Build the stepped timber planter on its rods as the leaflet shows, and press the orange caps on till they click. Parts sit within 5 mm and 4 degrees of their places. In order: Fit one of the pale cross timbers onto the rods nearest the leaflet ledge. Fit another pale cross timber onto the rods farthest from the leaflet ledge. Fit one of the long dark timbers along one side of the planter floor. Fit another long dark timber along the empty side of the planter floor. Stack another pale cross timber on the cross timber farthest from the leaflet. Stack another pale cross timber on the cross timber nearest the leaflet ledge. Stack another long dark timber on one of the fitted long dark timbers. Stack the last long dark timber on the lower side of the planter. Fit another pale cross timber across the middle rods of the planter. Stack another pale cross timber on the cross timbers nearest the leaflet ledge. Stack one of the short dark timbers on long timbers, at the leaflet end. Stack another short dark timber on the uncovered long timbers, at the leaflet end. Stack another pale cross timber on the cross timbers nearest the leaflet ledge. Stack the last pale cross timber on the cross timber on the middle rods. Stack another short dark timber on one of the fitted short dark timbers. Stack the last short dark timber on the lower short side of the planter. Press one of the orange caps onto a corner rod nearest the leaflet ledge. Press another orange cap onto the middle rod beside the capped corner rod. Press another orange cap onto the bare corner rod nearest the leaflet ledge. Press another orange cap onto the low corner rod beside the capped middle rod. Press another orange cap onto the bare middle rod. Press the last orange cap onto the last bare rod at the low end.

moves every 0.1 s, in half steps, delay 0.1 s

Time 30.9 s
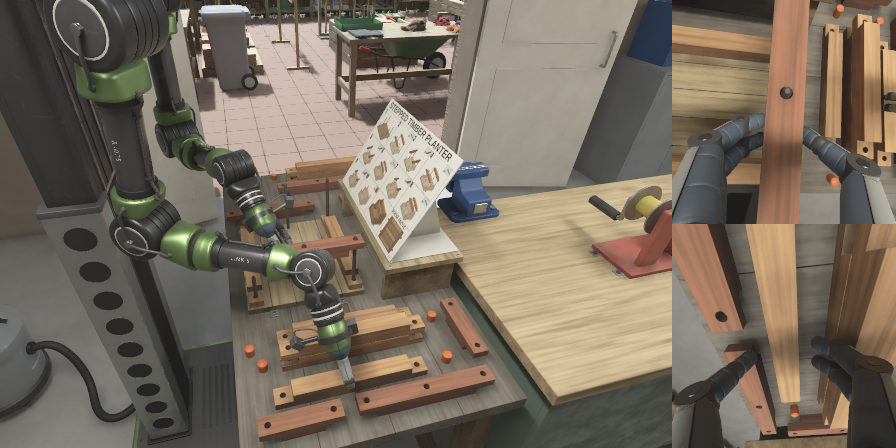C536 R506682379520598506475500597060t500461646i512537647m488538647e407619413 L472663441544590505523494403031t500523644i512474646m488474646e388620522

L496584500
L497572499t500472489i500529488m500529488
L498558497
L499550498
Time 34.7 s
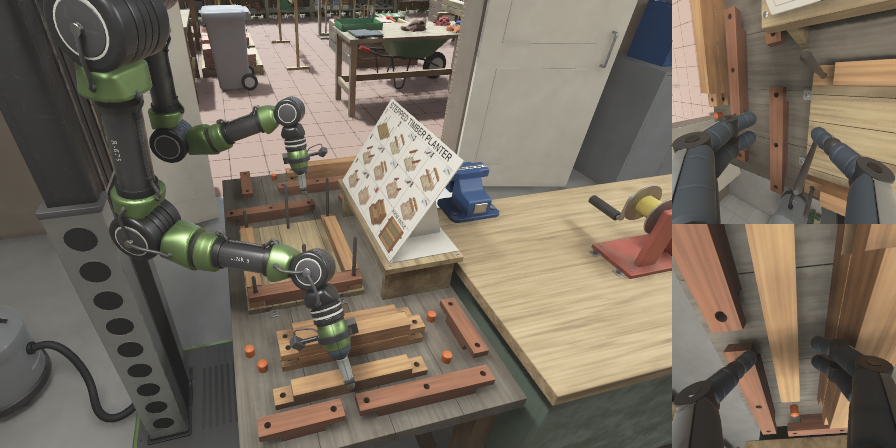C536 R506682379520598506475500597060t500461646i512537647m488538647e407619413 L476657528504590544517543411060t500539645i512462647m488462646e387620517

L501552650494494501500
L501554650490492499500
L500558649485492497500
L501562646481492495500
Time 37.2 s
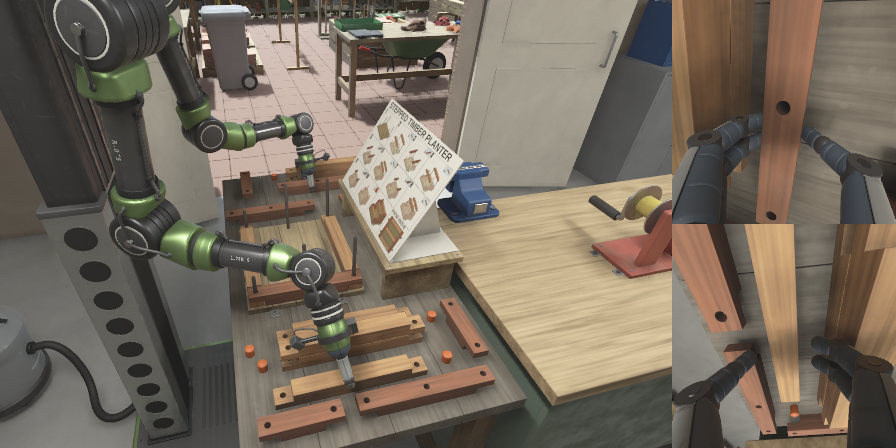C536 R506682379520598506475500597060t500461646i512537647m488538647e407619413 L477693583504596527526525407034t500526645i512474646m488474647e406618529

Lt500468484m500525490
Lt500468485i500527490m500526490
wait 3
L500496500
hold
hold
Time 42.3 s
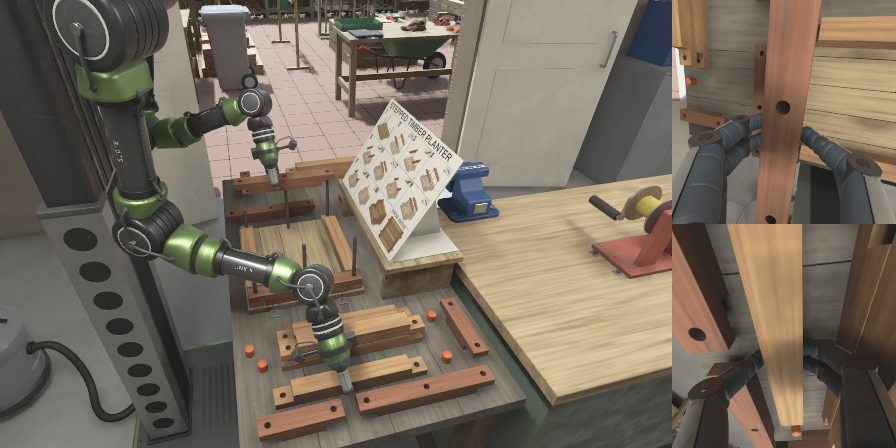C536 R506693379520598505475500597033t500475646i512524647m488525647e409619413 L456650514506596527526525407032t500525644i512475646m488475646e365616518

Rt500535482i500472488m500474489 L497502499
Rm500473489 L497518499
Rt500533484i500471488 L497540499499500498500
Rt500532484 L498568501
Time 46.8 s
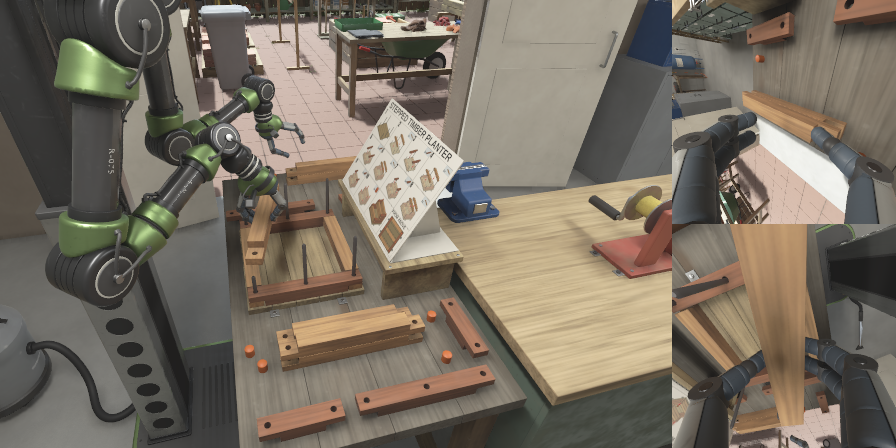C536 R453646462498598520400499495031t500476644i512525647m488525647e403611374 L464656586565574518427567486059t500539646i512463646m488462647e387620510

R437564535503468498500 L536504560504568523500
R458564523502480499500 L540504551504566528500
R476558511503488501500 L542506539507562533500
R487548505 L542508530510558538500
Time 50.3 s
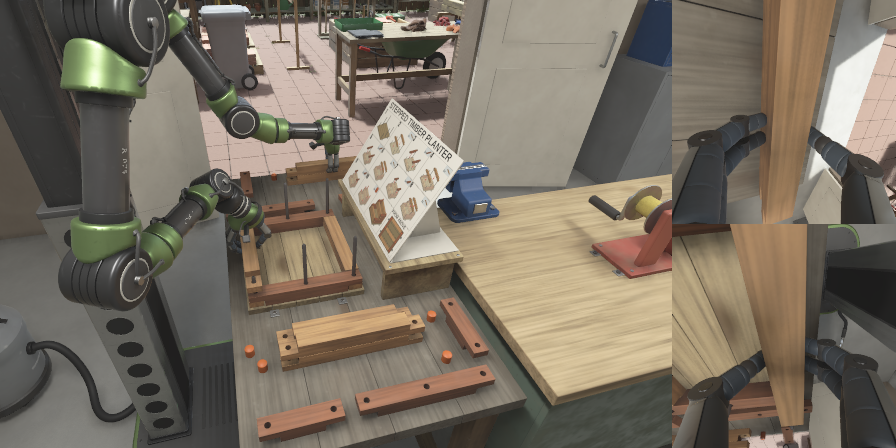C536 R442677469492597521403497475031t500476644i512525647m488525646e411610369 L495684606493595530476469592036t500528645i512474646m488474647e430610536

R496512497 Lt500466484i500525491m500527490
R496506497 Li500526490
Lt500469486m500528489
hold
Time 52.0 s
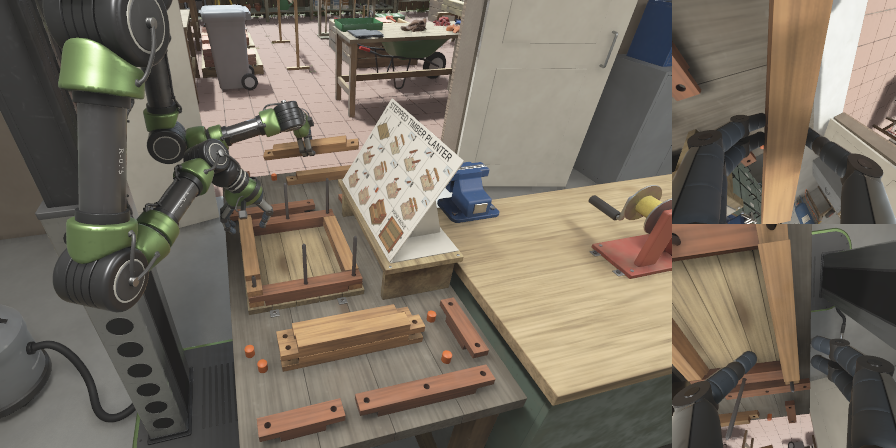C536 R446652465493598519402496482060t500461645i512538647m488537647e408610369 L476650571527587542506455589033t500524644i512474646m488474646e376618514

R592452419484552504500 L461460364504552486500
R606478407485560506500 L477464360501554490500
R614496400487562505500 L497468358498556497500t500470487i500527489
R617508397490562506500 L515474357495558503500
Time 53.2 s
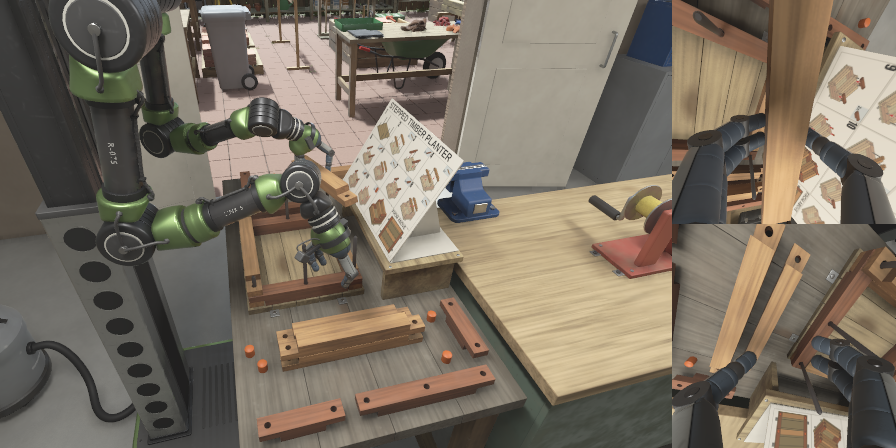C536 R502653414504598519429489569060t500461645i512538647m488537647e402618408 L492640503533594506583468545033t500525644i512474646m488474646e379619522

R605542392512540480500 L570518420509536520500
R605542392511540478500 L543528449505522513500
R600544392511538475500 L517524477503510505500
R599544395511538474500 L502512492
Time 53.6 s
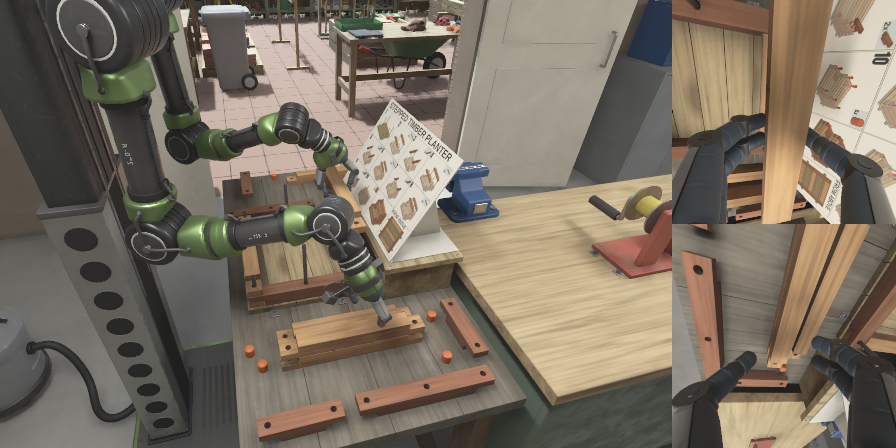C536 R524661393522594524449490585060t500461645i512538647m488537647e418620411 L504644489521598505594478525033t500525644i512474646m488474646e400620514

R597546398508536473500
R592550406506534474500
R575562424504530479500
R556570444503522485500
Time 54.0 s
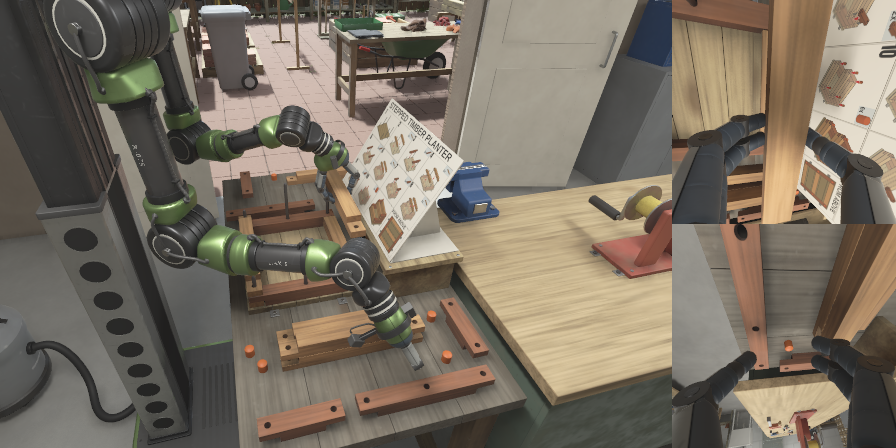C536 R539668378539589523464491593060t500461645i512538647m488537647e427620408 L504645488522598505594478525033t500525644i512474646m488474646e400620514

R533570465501514490500
R515560482499508494500
R504538495 Lt500471488i500528488
hold
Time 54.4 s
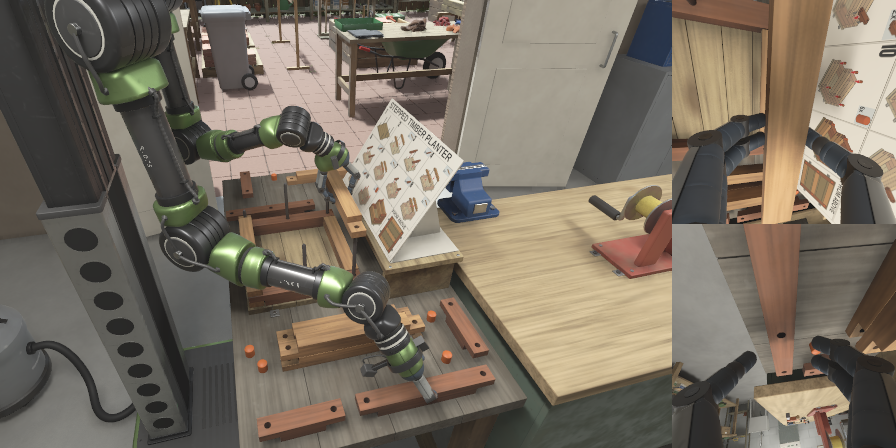C536 R545680371545587521472492596060t500461645i512538647m488537647e433619405 L504645488522598505594478525033t500525644i512474646m488474646e400620514

hold
hold
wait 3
L497496502
hold
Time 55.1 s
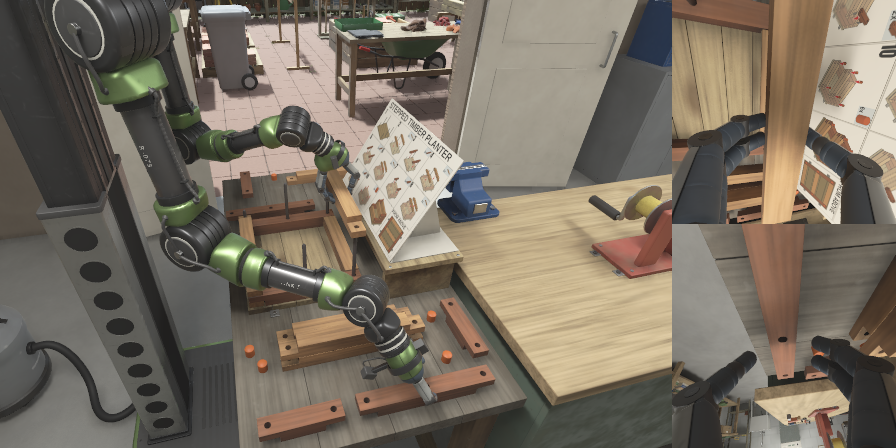C536 R545681371546587520472493596060t500461645i512538647m488537647e434619405 L504645488522598505594478525033t500525644i512474646m488474646e400620514

hold
hold
R497514504t500504501i500496500m500496500 L498506501499502503500
R497530504501500497500t500505501i500495500m500495500 L496512500
R497546504t500505500i500495500m500495500 L497518502
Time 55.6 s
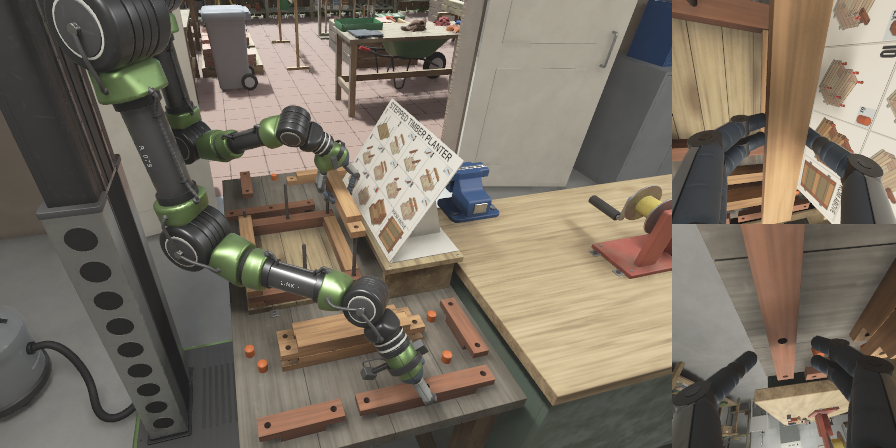C536 R545684372546586520472493596054t500464646i512536647m488535647e434619405 L504646489520598505595479525033t500525644i512474646m488474646e400620514

R497550502t500505500i500495500m500495500 L496520500
R497546502500500500500t500505500i500495500m500495500 L498520501
R497536502t500505500i500495500m500495500 L496520500
R498520501t500505500i500495500m500495500 L497512502
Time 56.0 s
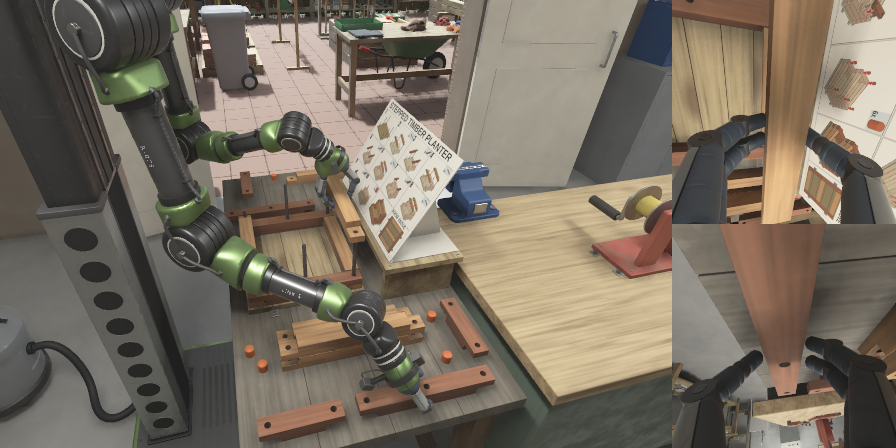C536 R545691372546586521472492596044t500469646i512531647m488530647e435619405 L504649488520598505595479524033t500525644i512474646m488474646e399620514

Rt500505500i500494500m500495500
Rt500505500i500494500m500495500
R497498502t500501500i500494500m500495500
Rt500507498i500495498m500495498
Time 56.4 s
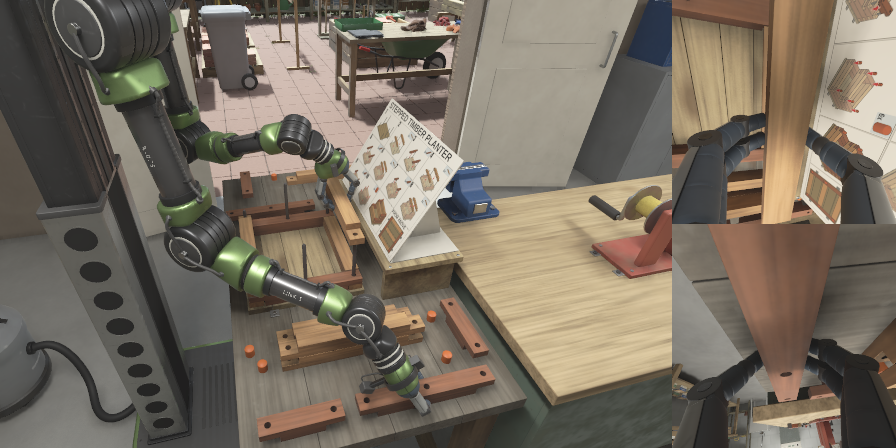C536 R545693372547586521472492596035t500473646i512526647m488526647e436618405 L504651489520598505595479524033t500525644i512474646m488474646e398620515

Rt500520493i500485495m500485495
Rt500532485i500477491m500477491 Lt500471489m500529488
Rt500534483i500474490m500474490 L498500501
Ri500473490m500473490 L498516501
Ri500473489 L498536501
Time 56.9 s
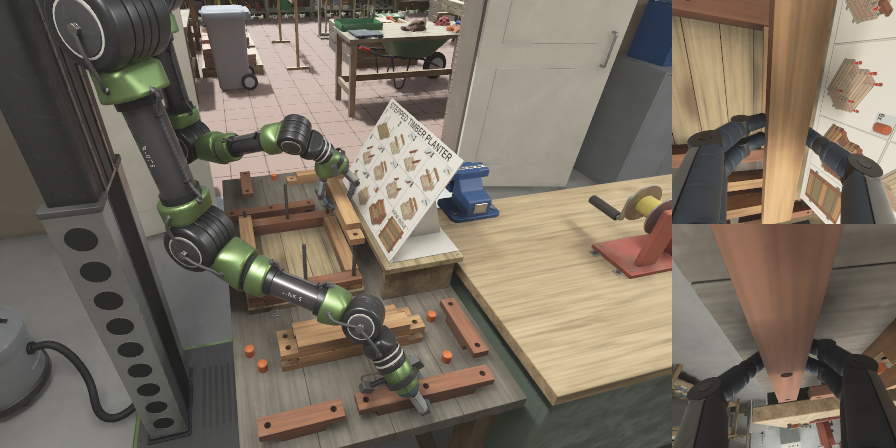C536 R545694372546586521472492596031t500476644i512524646m488524646e436618405 L504651489520598505595479524033t500525644i512475646m488475646e398620515

Rt500532485m500473489 L496562500
L497578499
L497582499
L498574501
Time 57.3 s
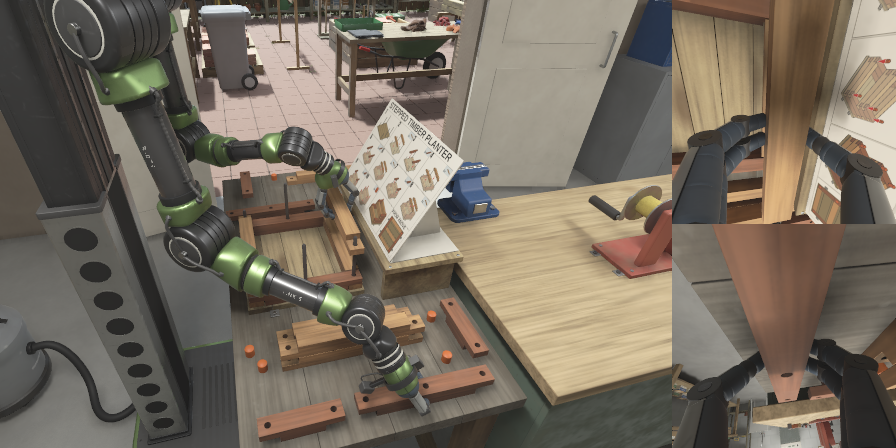C536 R545693372546586521472492596031t500476644i512524646m488524646e436618405 L504660488520598505595479524033t500525644i512475646m488475646e397620515

L497564502
L497556502
L499548503
L501538502
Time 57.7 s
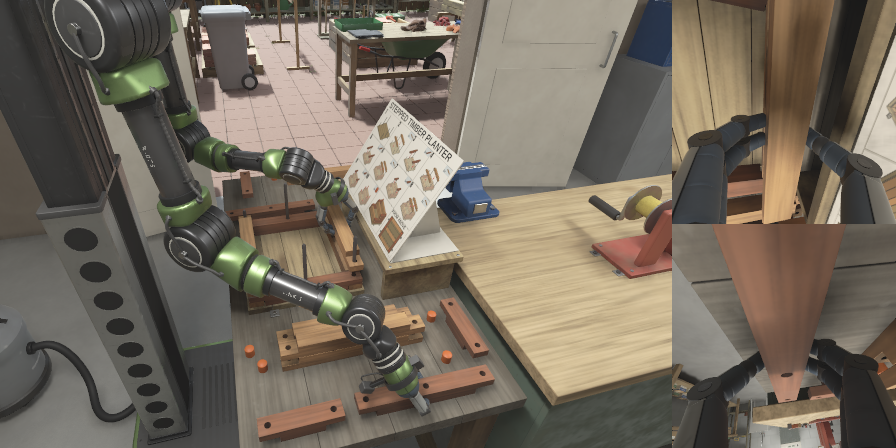C536 R545693372546586520472492596031t500476644i512524646m488524646e436618405 L504674488520598505595479524033t500525644i512475646m488475646e397620515

L501528502
L501520502
hold
L501504502
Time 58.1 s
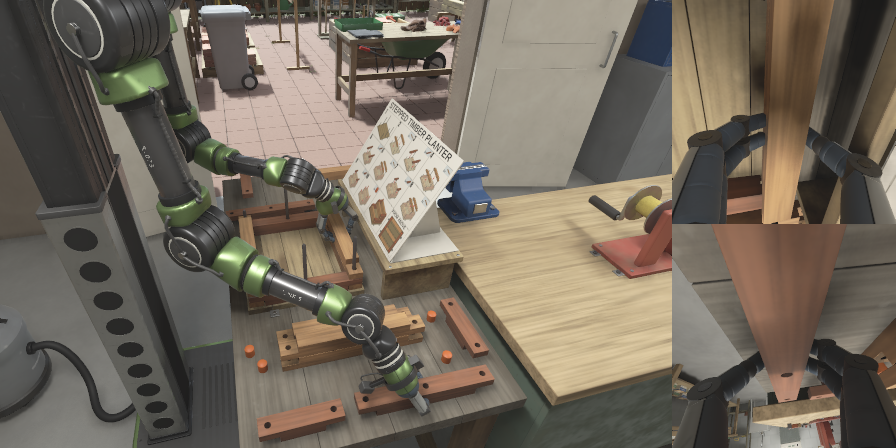C536 R545693372546586521472492596031t500476644i512524646m488524646e436618405 L504679488520598505595479524033t500525644i512475646m488475646e397620515

hold
hold
R498476501 Lt500485496i500515495m500515496
R498450501 L501498502t500499500i500501500m500501500
R496418505 L501496502t500501500i500499500m500499500
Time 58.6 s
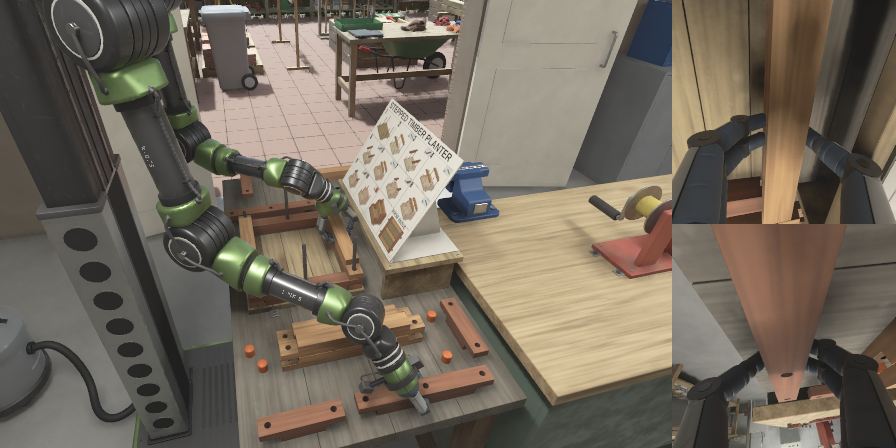C536 R545693372546586520472492596031t500476644i512524646m488524646e436618405 L504680488520598505595479524033t500525644i512474646m488474646e397620515

R490398510498500501500 L501490502t500503500i500498500m500498500
R474390528497500504500 L499476503t500504500i500498500m500498500
R458394548496502505500 L499454503t500508500i500493500m500493500
R436418574492502507500 L497424502500498500500t500510501i500490500m500490500
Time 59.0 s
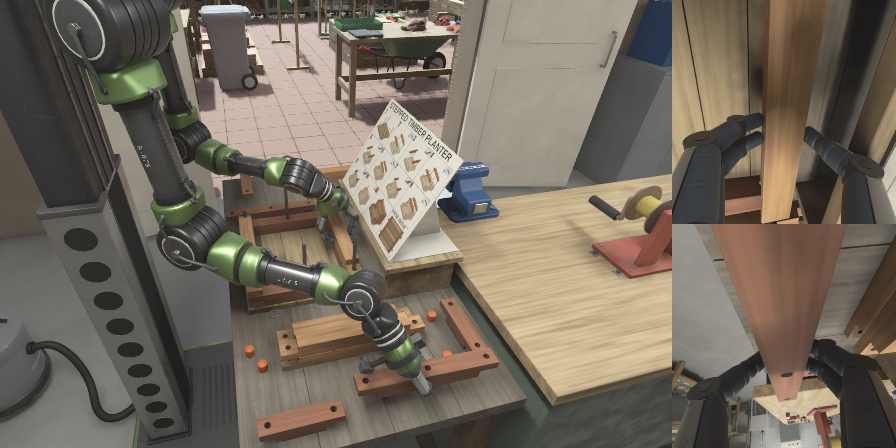C536 R544677374546587519472493596031t500476644i512524646m488524646e431619407 L505678488520598505595479524040t500528645i512470646m488470647e397620515

R419444593489504509500 L491402505500496500500t500509501i500491500
R409466603490502510500 L473390513501490502500i500496500m500496500
R403476606493502508500 L451394527503480501500
R402474607496500505500 L421416544505466502500
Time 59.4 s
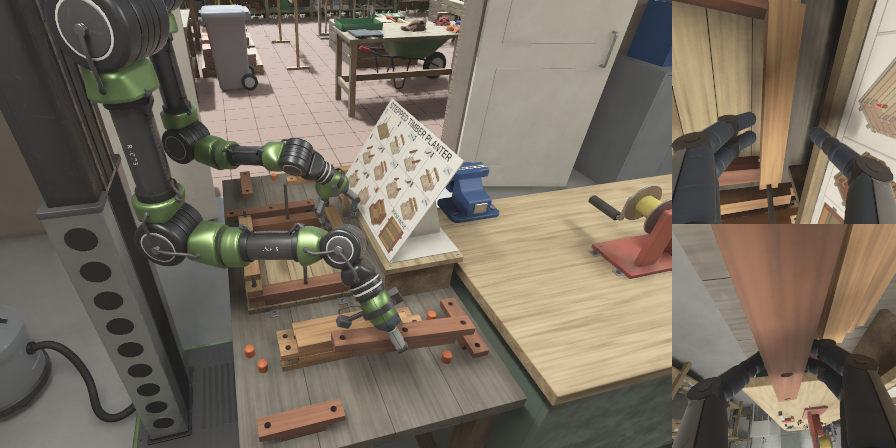C536 R529665390541590513474498597031t500476644i512524646m488524646e414620411 L503660490520598506594479528059t500538645i512461646m488462647e395620516

R402470607 L398442559508456502500
R402464604 L382466568507448505500
R403458602503498498500 L377480575505442504500
R403454602505498497500 L379494579499436503500
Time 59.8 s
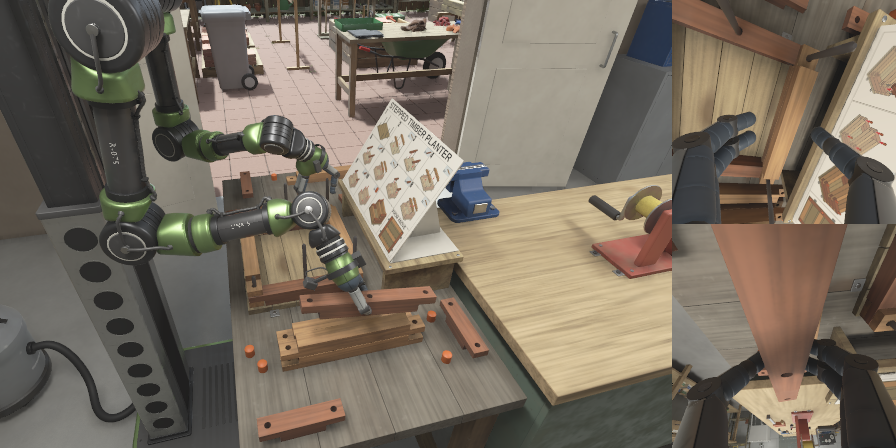C536 R514660407540591511475499597031t500476644i512524646m488524646e401618408 L488651498517598513585479547060t500539646i512461646m488462647e387620520

R405452601507498496500 L380502580494434501500
R405450601508496493500 L389514580488434500500
R406450598508496493500 L398522580484434495500
R408448594508496493500 L409534575480434488500
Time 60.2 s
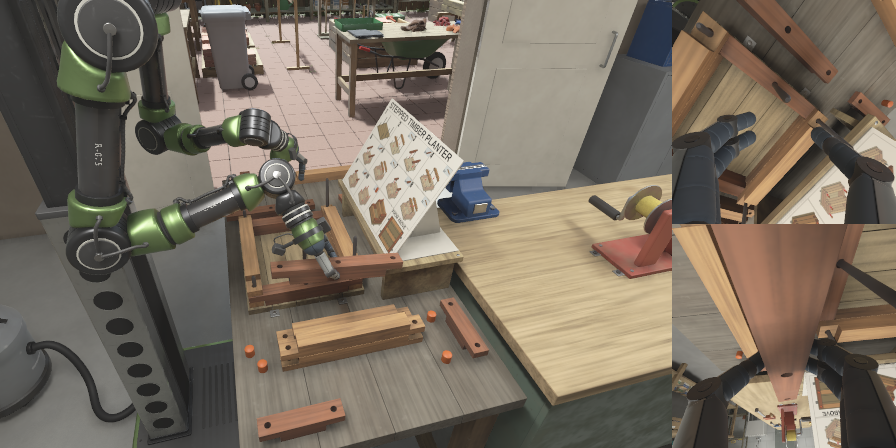C536 R495650427543589515473497596031t500476644i512524646m488524646e392614392 L464651514510599514557483580060t500539646i512461646m488462647e369617527

R414452589509496495500 L421542571479436482500
R430472571509496495500t500531486i500472489m500472489 L434550566478440476500
R450492550 L444556561477444471500
R474504528 L455562555476448465500
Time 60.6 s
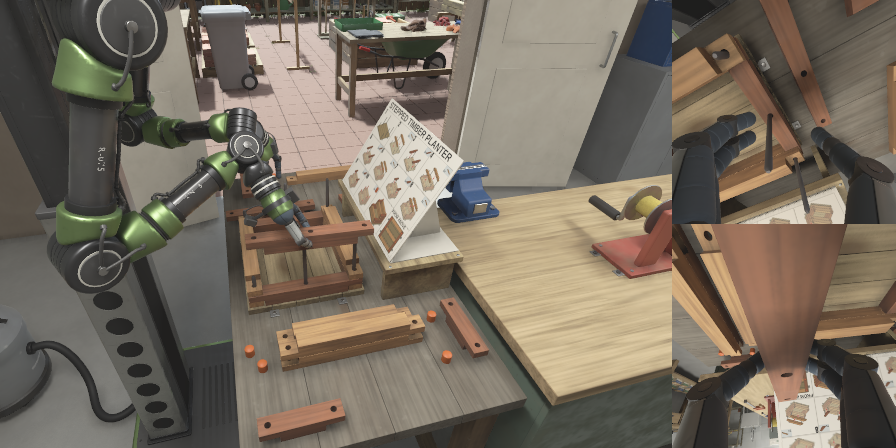C536 R482643440546587519472494596031t500476644i512524646m488524646e396613383 L452657525516598506525490596060t500539646i512461646m488462647e356612527

R488504511 L464568550479450462500
R497502504 L472574548483452457500
L477576540487456459500
R500500500 L482572529491468468500
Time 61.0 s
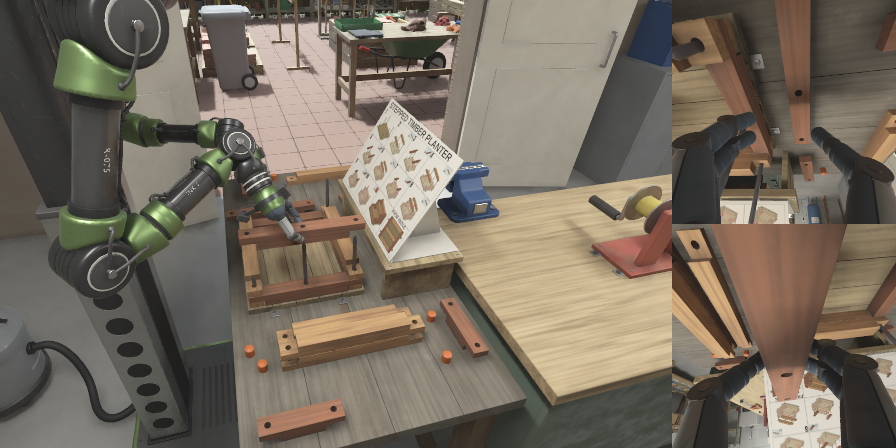C536 R478644444546586520471493595031t500476644i512524646m488524646e399613380 L446669534537593501493502600060t500539646i512461646m488462647e341605519

L489562517496480480500
L495540507
hold
hold
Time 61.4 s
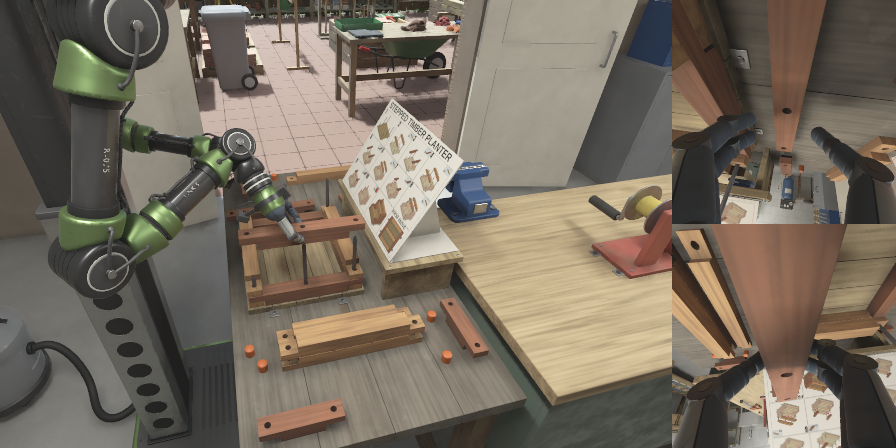C536 R478644444546586520471493595031t500476644i512524646m488524646e399613381 L444680538551586504478508597060t500539646i512461646m488462647e338603514

hold
hold
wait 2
R502500499 L503500501
hold
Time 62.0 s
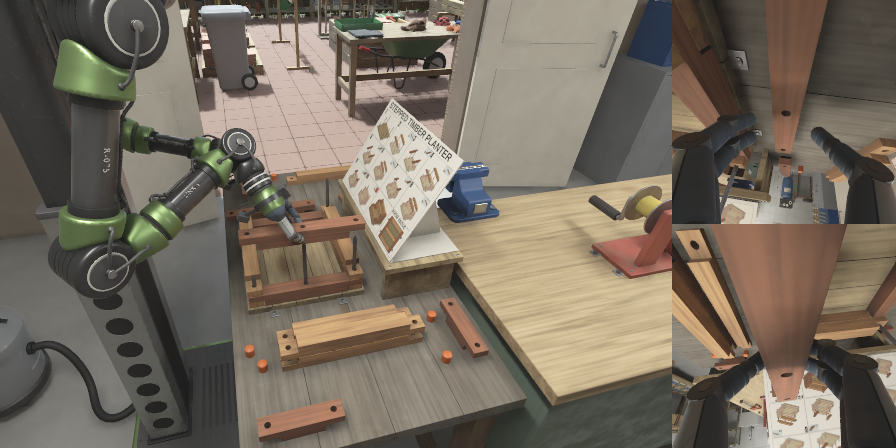C536 R478644444546586520471493595031t500476644i512524646m488524646e399613381 L444681538551586505478508597060t500539646i512461646m488462647e338603514

hold
hold
R499508498503500498500 L501516497t500496500i500504500m500504500
R499516498505498497500 L500532496t500495500i500505500m500505500
R498522497 L500548496t500495500i500505500m500505500
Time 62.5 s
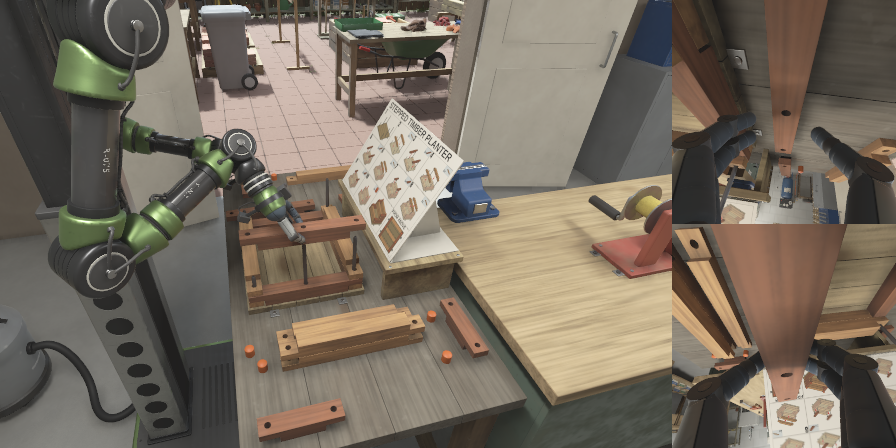C536 R479645443546586521471492595031t500476644i512524646m488524646e398612380 L444682538551586505478508597056t500537646i512463646m488463647e339603515

R499522498 L498552497t500495500i500505500m500505500
R500522500 L499548498t500495500i500505500m500505500
R500522500 L498538501t500495500i500505500m500505500
L500524500t500495500i500505500m500505500
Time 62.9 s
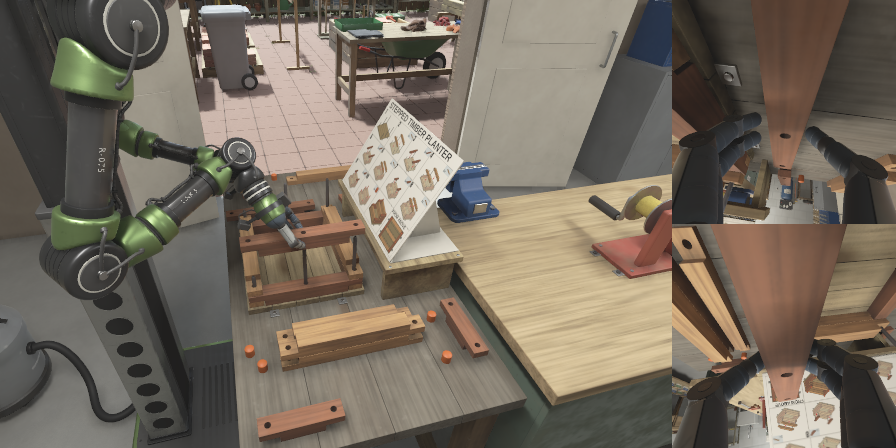C536 R479649443547585523470491595031t500476644i512524646m488524646e397611379 L444691538551586505478508597045t500531646i512469647m488469647e342605516

Lt500495500i500505500m500506500
Lt500498500i500505500m500506500
Lt500501500i500505500m500506500
Lt500499500i500501500m500501500
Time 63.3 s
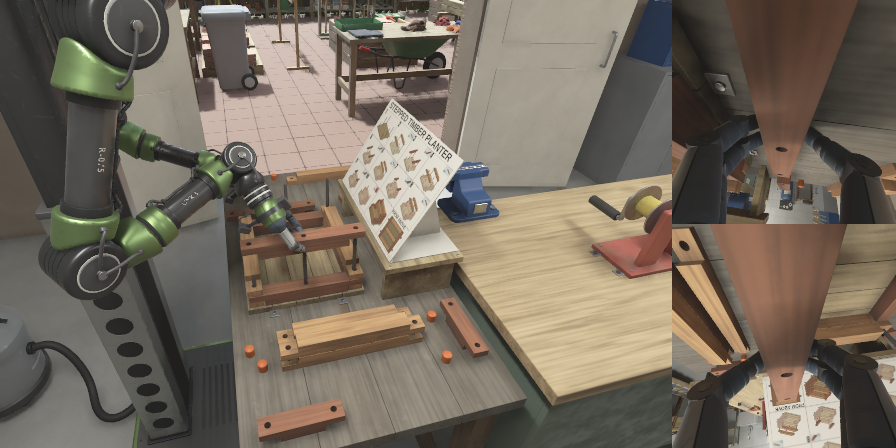C536 R479651443547585523470491595031t500476644i512524646m488524646e397611378 L444693538551586505478508597036t500527646i512474647m488474647e342606516

Lt500485496i500509498m500510497
Lt500472489i500518494m500519493
R500502500 Lt500465482i500526490m500527489
R500520500 Lt500467484
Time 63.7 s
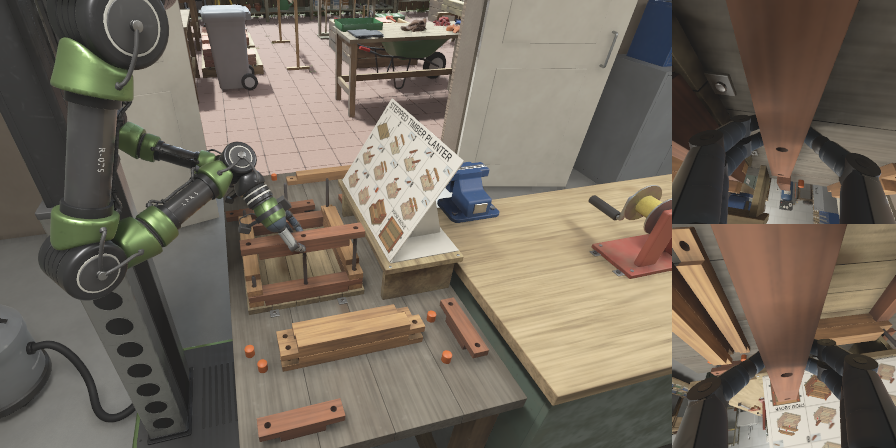C536 R479651443547585523470491595031t500476644i512524646m488524646e397611378 L444693538551586505478508597032t500524645i512475647m488476647e342606516

R500542500 Li500527489m500528488
R499566498
R499582498
R499580498
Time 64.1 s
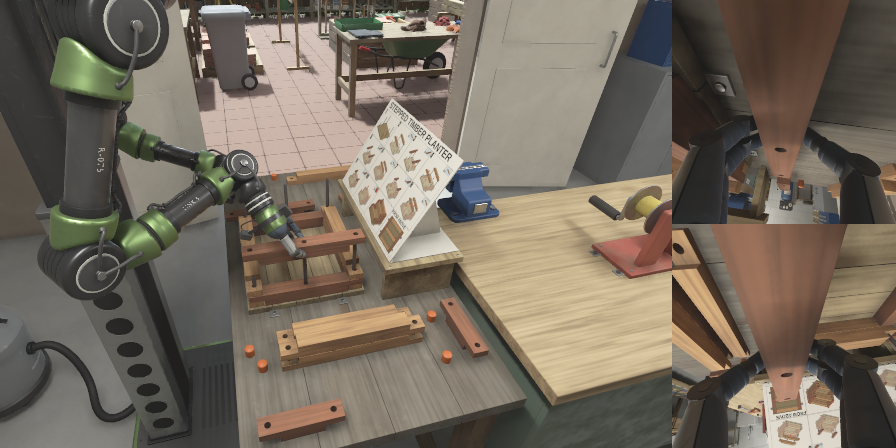C536 R479657443547585523470491595031t500476644i512524646m488524646e396611378 L444693538551586505478508597031t500524644i512475646m488475647e342606516

R499570498
R499558498
R500552496
R501544497
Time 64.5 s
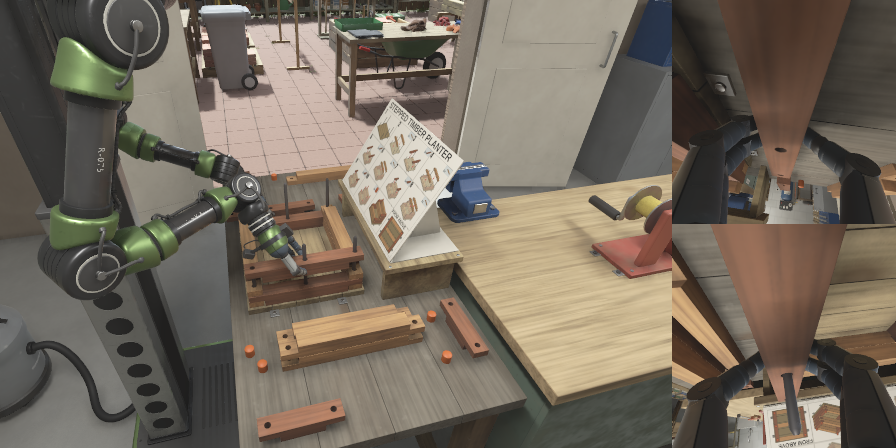C536 R479670443547585523470491595031t500476644i512524646m488524646e396611378 L444693538551586505478508597031t500524644i512475646m488475647e342606516

R499540498t500530487i500472488m500472488
R499532498
R499526498
R499516498
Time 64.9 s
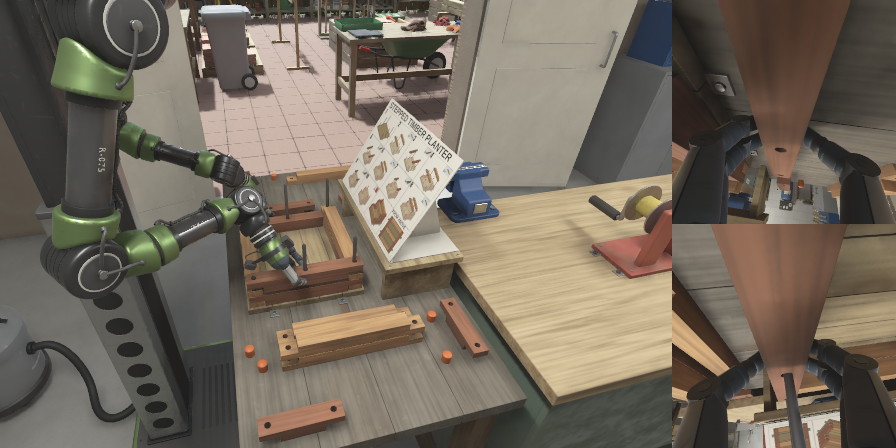C536 R479678443547585523470491595031t500476644i512524646m488524646e397612379 L444693538551586505478508597031t500524644i512475646m488475647e342606516

hold
hold
hold
Rt500516495i500485495m500485495 L500478500
R500500500t500499500i500499500m500499500 L500454500
